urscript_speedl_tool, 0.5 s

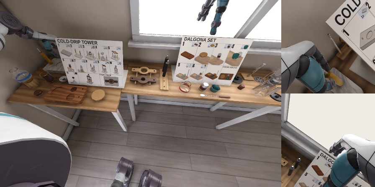R 294 173 489, -1 100 0, 1 0 100, 119, tips 21 -14 152, 30 130 154, 6 130 155. L -594 421 636, 0 100 -1, -53 -1 -85, 15, tips 23 -34 153, 24 -81 155, 9 -56 78. Base. Camera 555, 0 83 55, 100 0 0

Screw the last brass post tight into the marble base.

speedl(in_tool([0.000, 0.000, 0.000, 0.00, 0.00, 0.00]), a=5) # right
rq_move(0) # right
set_thumb([0.000, 0.000, 0.000]) # right
set_index([0.000, 0.000, 0.000]) # right
set_middle([0.000, 0.000, 0.000]) # right
speedl(in_tool([-0.001, 0.002, -0.001, 0.00, 0.00, -1.30]), a=5) # left
rq_move(220) # left
set_thumb([-0.005, 0.002, 0.000]) # left
set_index([-0.001, -0.003, 0.000]) # left
set_middle([0.000, -0.001, 0.018]) # left
set_base([0.000, 0.000, 0.000])
